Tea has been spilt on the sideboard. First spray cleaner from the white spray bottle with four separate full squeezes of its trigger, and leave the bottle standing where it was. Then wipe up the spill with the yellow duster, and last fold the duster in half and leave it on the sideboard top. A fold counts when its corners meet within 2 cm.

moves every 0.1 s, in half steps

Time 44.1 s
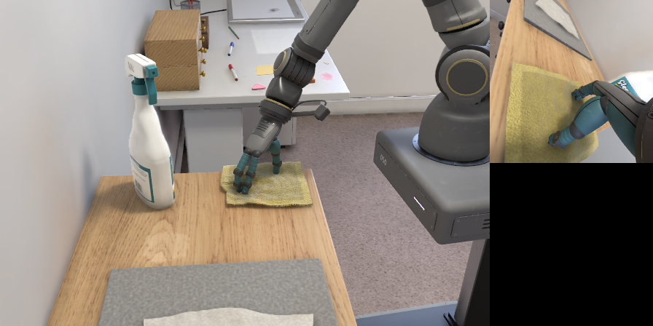C530 R504636468499600499432498427081t513495603i518589604m504590605e568527487

hold
hold
hold
Rm499496501
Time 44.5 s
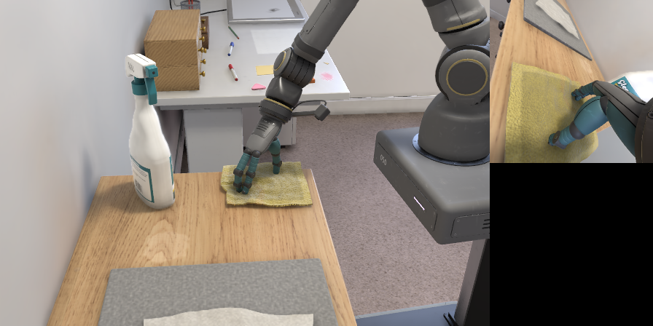C530 R504636468499600499432498427081t513495603i518589604m504590605e568527487

Rt502499500
hold
hold
hold
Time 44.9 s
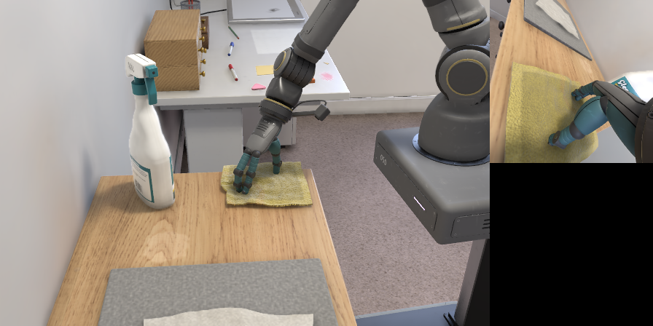C530 R504636468499600499432498427081t513495603i518589604m504590605e568527487

hold
hold
hold
hold
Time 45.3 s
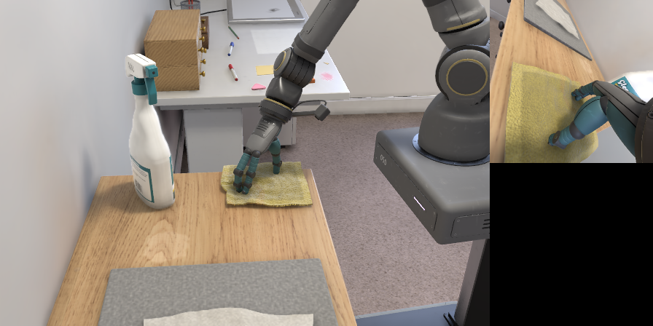C530 R504636468499600499432498427081t513495603i518589604m503590605e568527487

hold
hold
hold
hold
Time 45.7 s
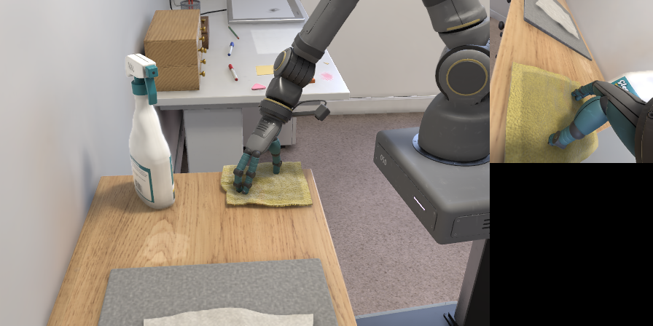C530 R504636468499600499432498427081t513495603i518589604m503590605e568527487

hold
hold
Rm499495501
hold
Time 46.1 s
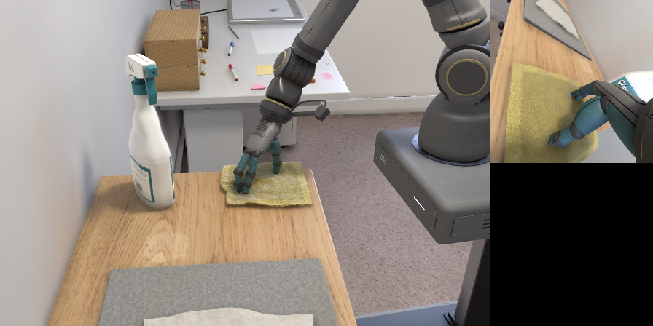C530 R504636468499600499432498427081t513495603i518589604m503590605e568527487

hold
hold
hold
hold
